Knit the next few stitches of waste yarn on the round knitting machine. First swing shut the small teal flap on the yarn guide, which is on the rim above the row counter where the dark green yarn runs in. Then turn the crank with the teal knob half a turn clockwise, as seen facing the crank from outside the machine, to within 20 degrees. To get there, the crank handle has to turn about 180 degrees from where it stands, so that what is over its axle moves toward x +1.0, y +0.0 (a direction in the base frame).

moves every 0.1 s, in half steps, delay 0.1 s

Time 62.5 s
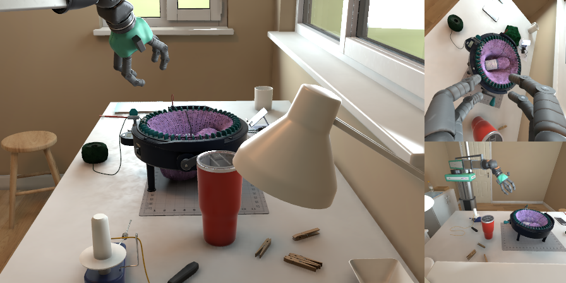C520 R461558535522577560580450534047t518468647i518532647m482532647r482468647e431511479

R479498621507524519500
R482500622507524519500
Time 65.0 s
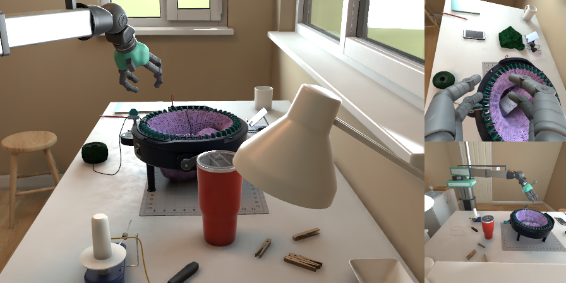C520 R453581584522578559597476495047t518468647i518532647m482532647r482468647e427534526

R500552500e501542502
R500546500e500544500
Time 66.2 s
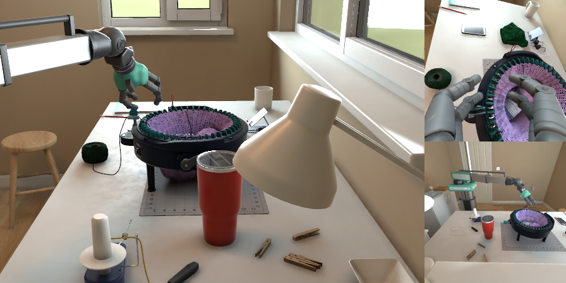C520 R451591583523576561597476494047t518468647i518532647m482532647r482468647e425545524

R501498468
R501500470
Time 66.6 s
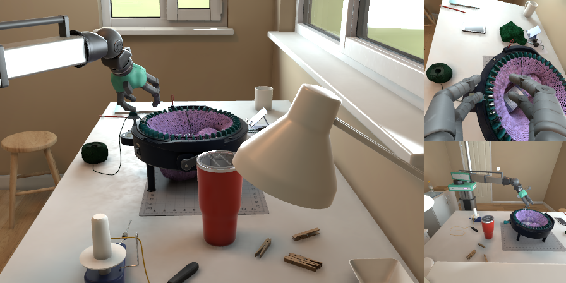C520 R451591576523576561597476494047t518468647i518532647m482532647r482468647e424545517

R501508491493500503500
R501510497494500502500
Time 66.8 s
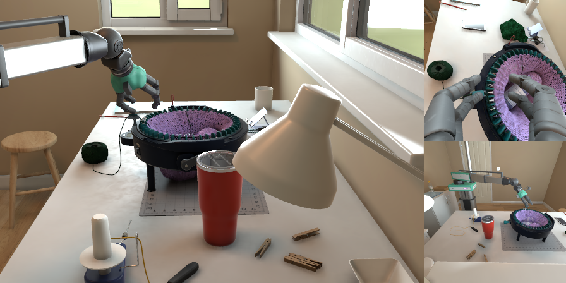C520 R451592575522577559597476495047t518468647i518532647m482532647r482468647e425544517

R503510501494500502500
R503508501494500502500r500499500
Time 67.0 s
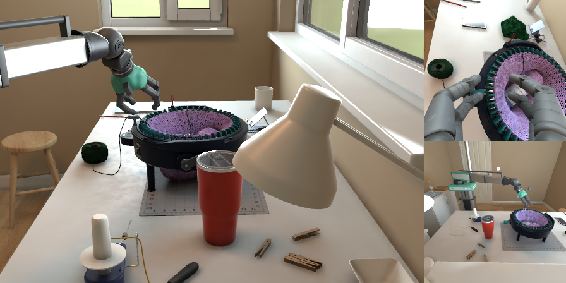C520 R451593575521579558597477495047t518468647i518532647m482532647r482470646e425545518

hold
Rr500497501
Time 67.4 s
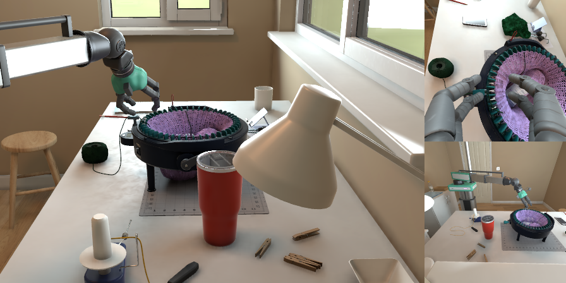C520 R451593575521579557597478495047t518468647i518532647m482532647r482470646e426545518

R504494499503500497500r500496502
R504486494510500492500
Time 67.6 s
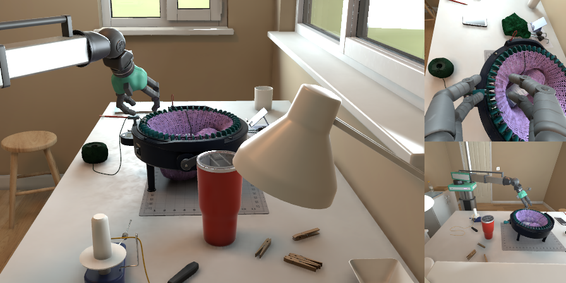C520 R451593575521579558597478495047t518468647i518532647m482532647r482468646e426545518

R509470479518500487500
R517462460522500483500r500501500
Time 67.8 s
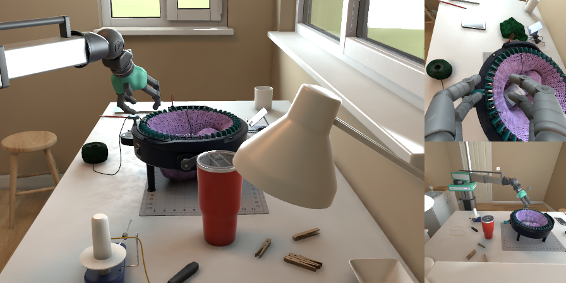C520 R452590573524574563596474493047t518468647i518532647m482532647r482466648e424545513

R536478437508502482500r500502499
R550502423491504482500
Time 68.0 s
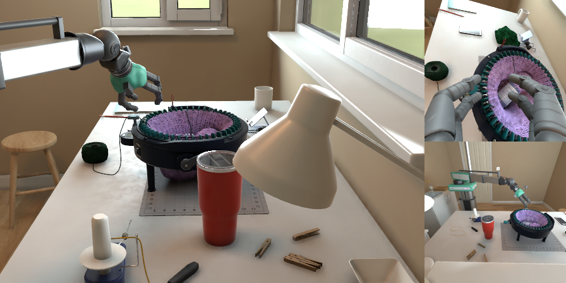C520 R456587566530570565594468492047t518468647i518532647m482532647r482467647e425545505

R557512419483506483500
R558512416481506484500
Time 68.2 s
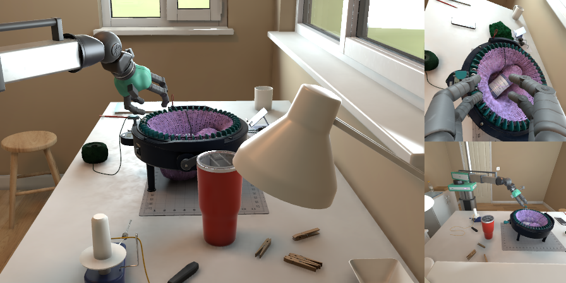C520 R463588557535571560592461492047t518468647i518532647m482532647r482468647e427545500

R556512415479506484500
R558510414479506484500
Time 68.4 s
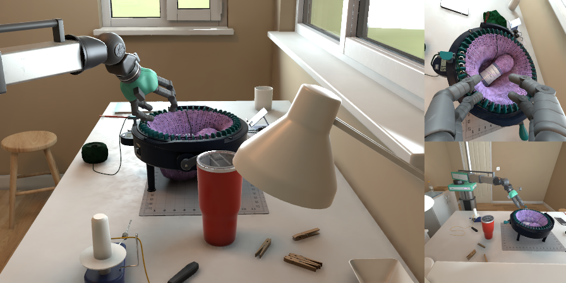C520 R469590548541574554589455493047t518468647i518532647m482532647r482468647e429545494

R556508415479506484500
R556506415479506484500
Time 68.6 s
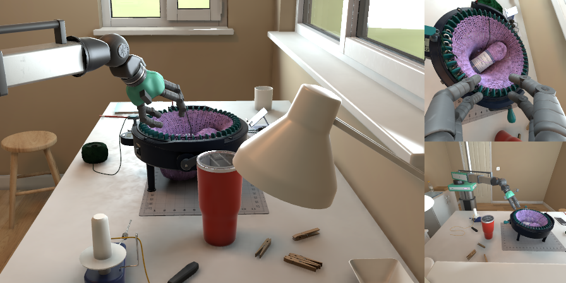C520 R476591538546575547586450495047t518468647i518532647m482532647r482468647e432545489

R556502415481504484500
R555500418482504485500
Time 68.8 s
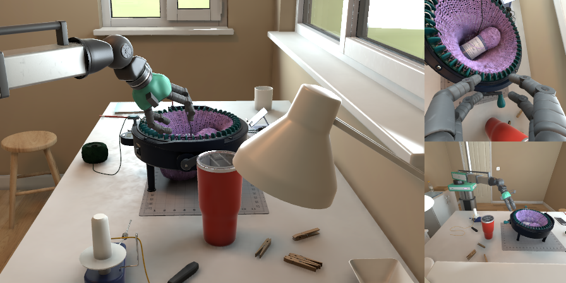C520 R482591528551575541583444498047t518468647i518532647m482532647r482468647e435545484

R544500430482506487500
R535498444486504490500
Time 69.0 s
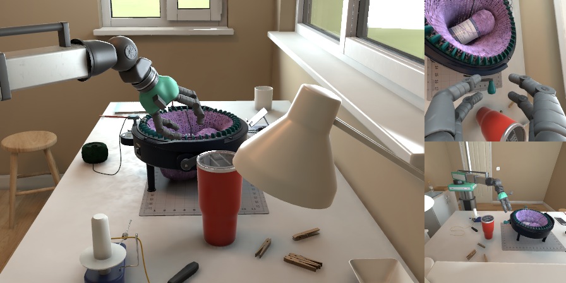C520 R487591520556575535580440500047t518468647i518532647m482532647r482468647e437545480

R525498463491502493500
R515498477494502496500
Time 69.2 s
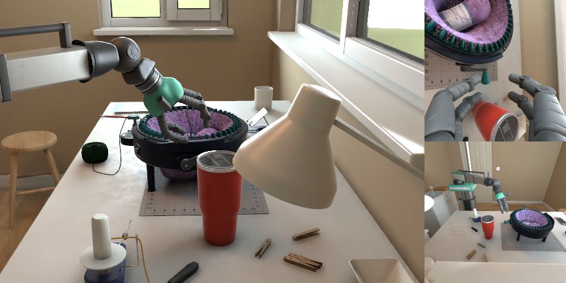C520 R490591516558575532579438502047t518468647i518532647m482532647r482468647e438545477

hold
R501500497
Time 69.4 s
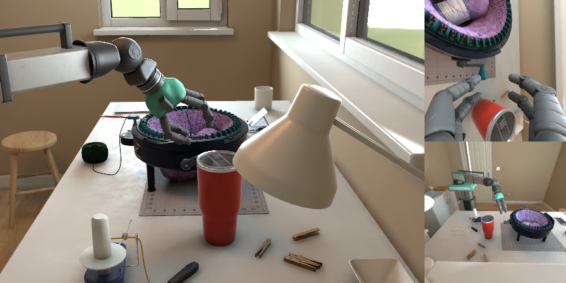C520 R491590514559575531578438502047t518468647i518532647m482532647r482468647e438545477

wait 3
R500506500e498508501
R500520500e500520500
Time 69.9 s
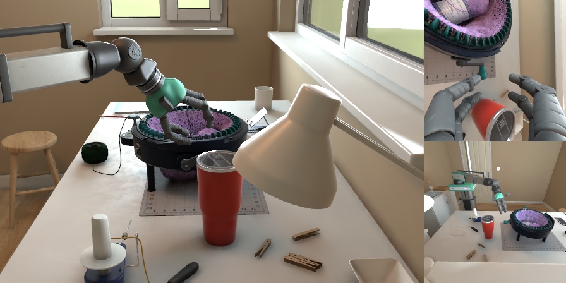C520 R491591514559575531578438502047t518468647i518532647m482532647r482468647e438545477

R500534500e500534500
R500546500e503540501
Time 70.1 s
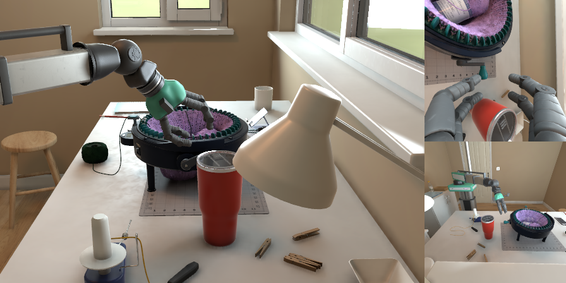C520 R491593514559575531578438502047t518468647i518532647m482532647r482468647e438548477

R500554500e506544504
R500556500e506544504
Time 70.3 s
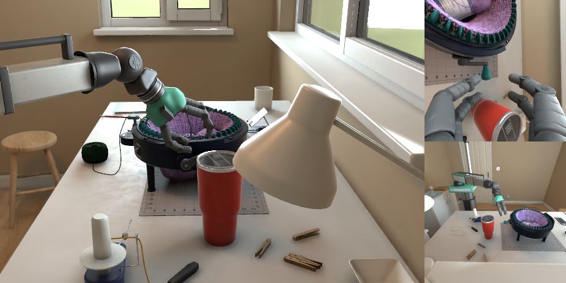C520 R491598514558575531579438502047t518468647i518532647m482532647r482468647e439554477

R500552500e503544501
R500550500e501544502
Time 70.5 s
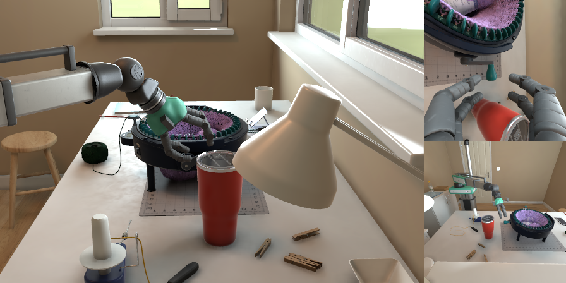C520 R491604514558576530579439503047t518468647i518532647m482532647r482468647e439559477

R501550502e501544502
R501552502e501544502
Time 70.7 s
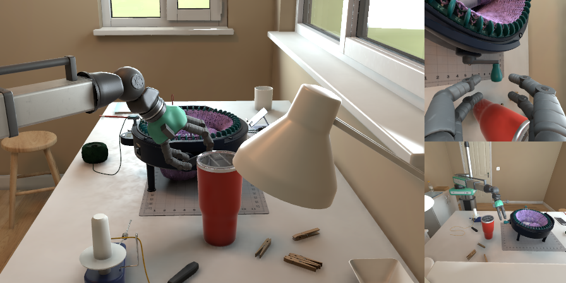C520 R491609514558576530579439503047t518468647i518532647m482532647r482468647e439564477

R500550500e500544500
R499550498e500542500
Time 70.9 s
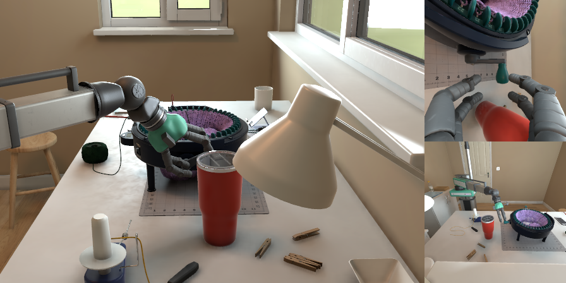C520 R491614514558576530579439503049t518468647i518533647m482532647r482468647e439569477

R500550500e500544500
R500548500e500544500
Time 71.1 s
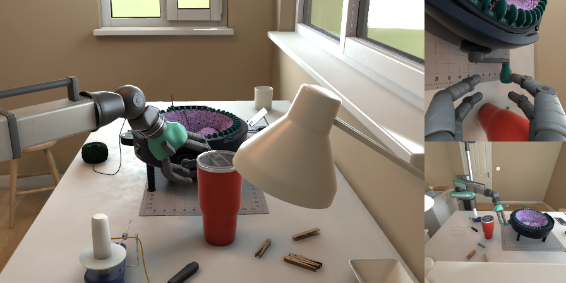C520 R491619514558576530579439503050t518468647i518534647m482532647r482468647e439574477

R500538500i500497499e495544498
R500524500e495530498
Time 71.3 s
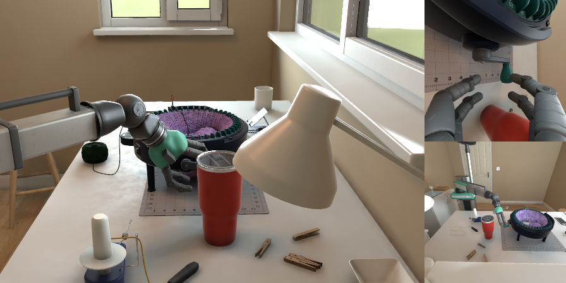C520 R491623514558575531579438502050t518468647i518534647m482532647r482468647e438578477

Ri500497499e498510501
R500500500500500500500i500497500
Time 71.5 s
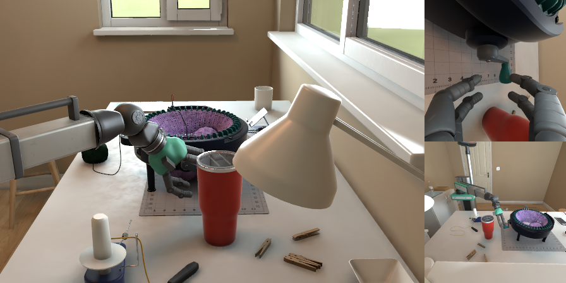C520 R491626514559575531578437502049t518468647i518533646m482532647r482468647e438580477

hold
hold
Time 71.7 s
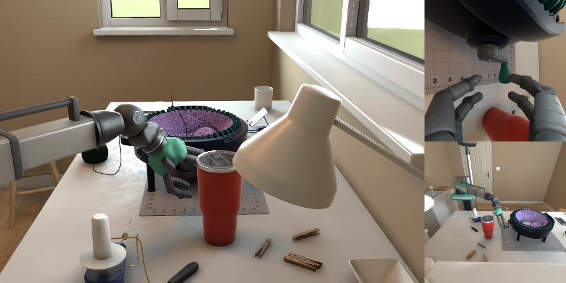C520 R491625514559575531578438502048t518468647i518532646m482532647r482468647e438579477

R500506500501500504500
R500514500502500510500
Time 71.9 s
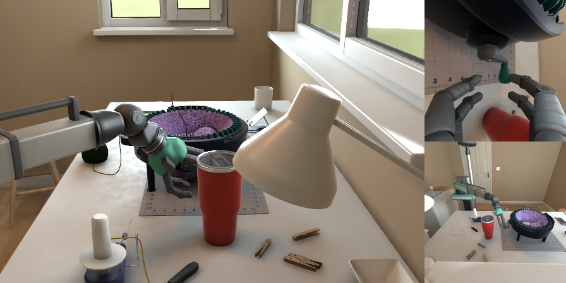C520 R491625514559575531578438502048t518468647i518532647m482532647r482468647e439580477

R498524501501498521500
R494530500502498529500
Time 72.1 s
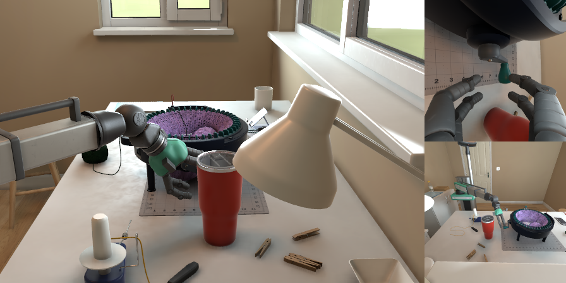C520 R491627514555577532581442502048t518468647i518532647m482532647r482468647e441580476

R485530499504498533500
R476526498504496535500
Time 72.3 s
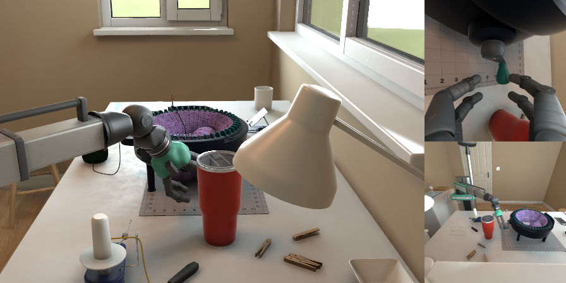C520 R490631514545583533588452502048t518468647i518532647m482532647r482468647e446580476

R468522499504496535500i500498500
R464518501504498533500
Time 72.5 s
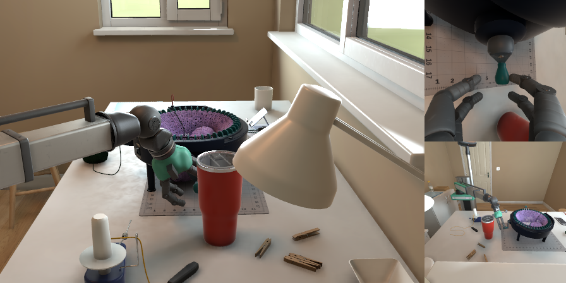C520 R486634514533587535593464502048t518468647i518532647m482532647r482468647e449580475

R461512500501500525500
R459506498500500517500
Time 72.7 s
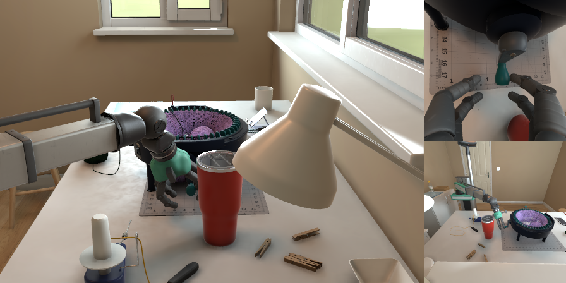C520 R482635514523590536597475502049t518468647i518533647m482532647r482468647e450580474

R457500499501500504500i500497499
R457494499500498489500
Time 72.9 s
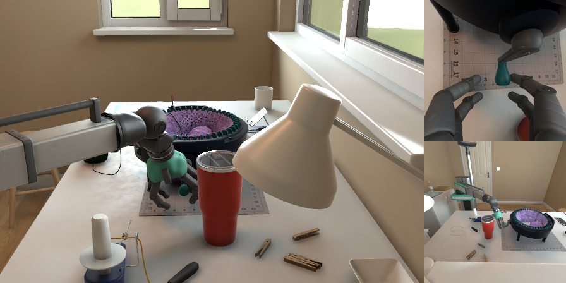C520 R477636514519591536598479502049t518468647i518533647m482532647r482468647e447580474

R460490500500498477500
R466484500501500470500i500496499
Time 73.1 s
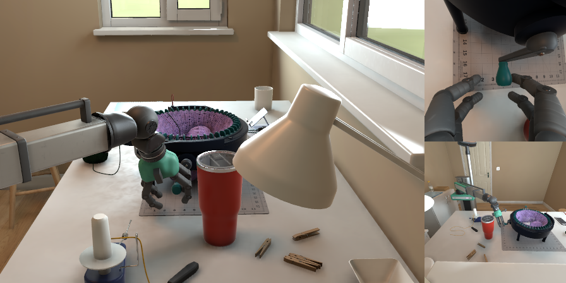C520 R473635514524590536596473503049t518468647i518534647m482532647r482468647e439580473

R477484500501500474500
R487488500500500483500i500495499
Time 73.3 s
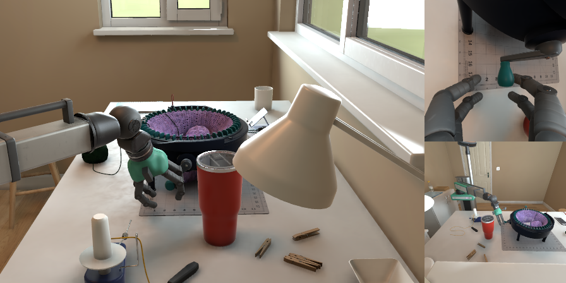C520 R470633514534587537593463502050t518468647i518534647m482532647r482468647e431580472

Ri500495499
R498496501
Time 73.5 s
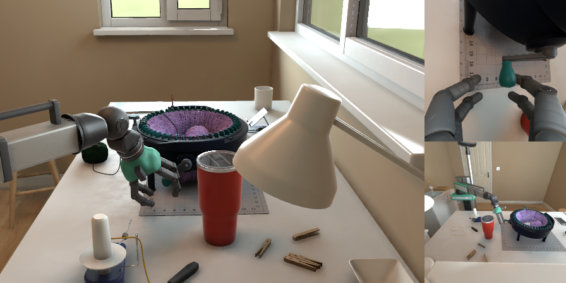C520 R469632514538585537591459502050t518468647i518534647m482532647r482468647e429580472

Ri500494499
hold
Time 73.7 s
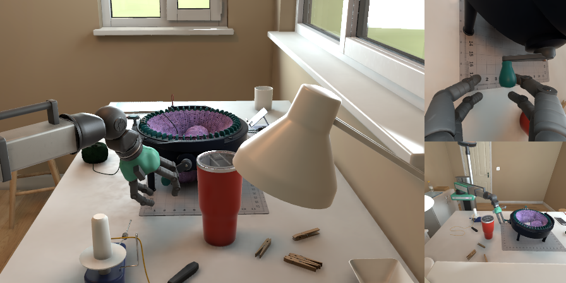C520 R469632514538585537591458502049t518468647i518533646m482532647r482468647e429580472

hold
R507500491t500498500i500496500m500502500r500498500
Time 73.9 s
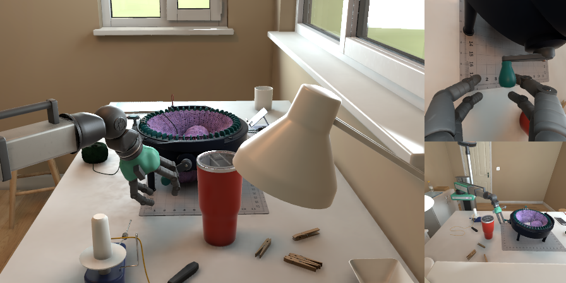C520 R469632514538585537591458502049t518468647i518533646m482532647r482468647e429580472

R514496480500500496500t500490500i500506500m500511500r500490500
R516488462501500485500t500482500i500518500m500519500r500482500
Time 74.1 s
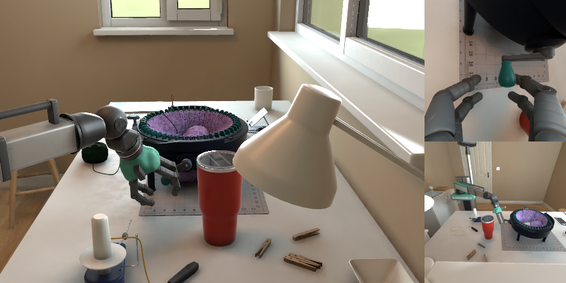C520 R470632513538585537591458502048t518467647i518531646m482533647r482467647e430580471

R510478447502500476500t500476500i500527500m500525500r500476500
R498470449501500470500t500473500i500530500m500527500r500473500
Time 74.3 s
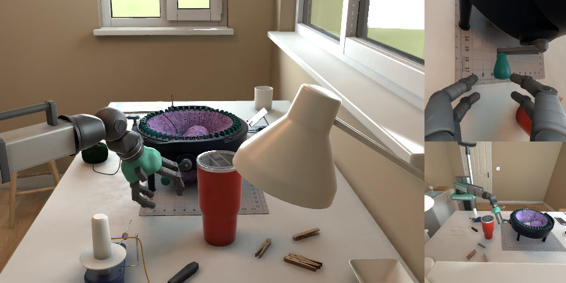C520 R472630508544582537588452502071t518454647i518542647m482545647r482456647e427580465

R489466464501500468500t500476500i500527500m500525500r500474500
R483462477500500466500m500516499r500483499
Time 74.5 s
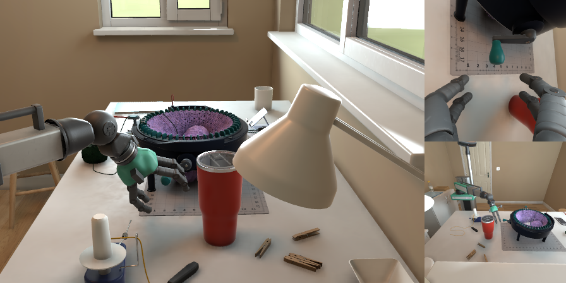C520 R471626503553576537582442502108t518437647i518561647m482562648r482439647e420580460

R483460483501500468500i500508499
R486468490502500476500
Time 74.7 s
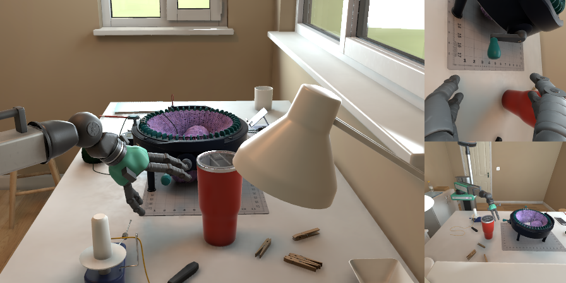C520 R470622500562569537574432502126t518427647i518573647m482573647r482427647e414580458

R492480496501500485500
R497490499499500492500
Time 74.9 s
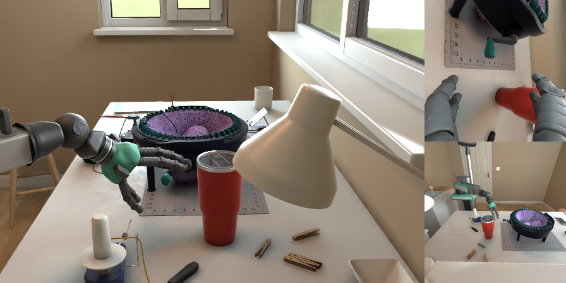C520 R469619499567564538568427502126t518426647i518574647m482573647r482426646e411580457

hold
R500500500
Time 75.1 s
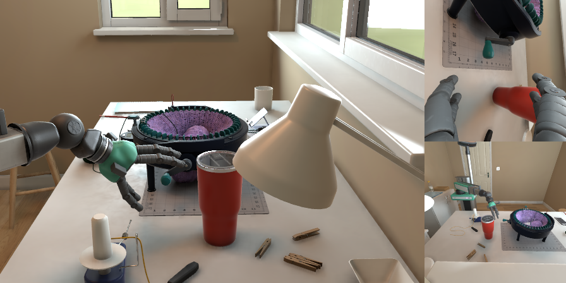C520 R468618499569562538566425502126t518426647i518574646m482573647r482426646e410580457

hold
hold
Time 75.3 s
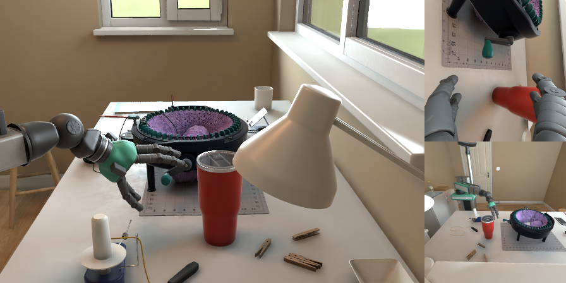C520 R468618499569562538566425502126t518426647i518574646m482573647r482426646e410580457

hold
hold
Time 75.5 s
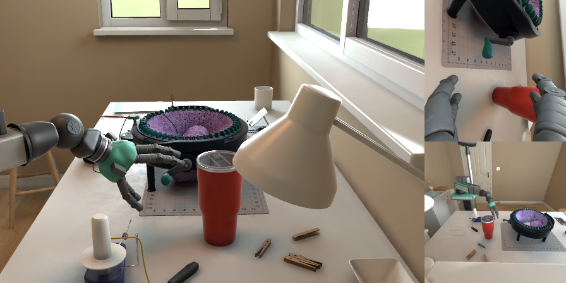C520 R468618499569562538566425502126t518426647i518574646m482573647r482426646e410580457

hold
hold
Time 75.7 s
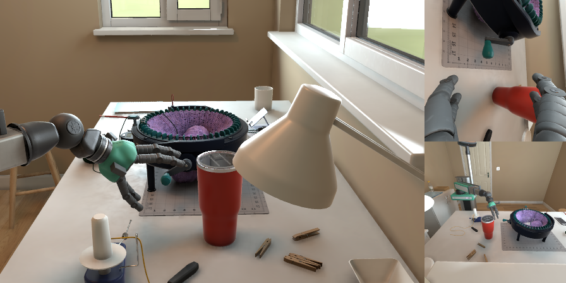C520 R468618499569562538566425502126t518426647i518574646m482573647r482426646e410580457

hold
hold
